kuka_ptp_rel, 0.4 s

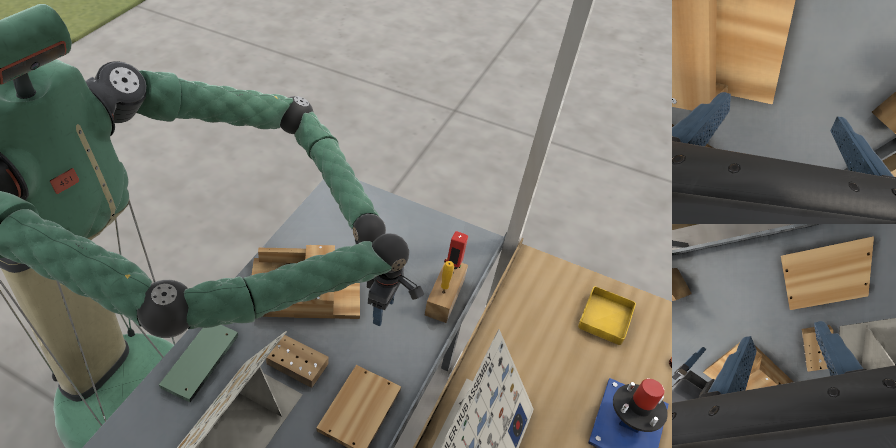R joints 83 2 -87 57 -98 88 52, 941 171 300, 1 -1 -100, 5 -100 1, 65. L joints 54 51 -66 94 67 -86 -23, 799 363 132, 0 0 -100, 88 48 0, 110. Torso joints 849. Base. Camera 1314 -775 1612, -34 62 -71, 87 49 2

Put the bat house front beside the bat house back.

R: PTP_REL {A1 0.06, A2 1.71, A3 -2.34, A4 0.82, A5 1.25, A6 -2.30, A7 8.05}
SET_base({forward 0.0, left 0.3, turn_left -0.01})
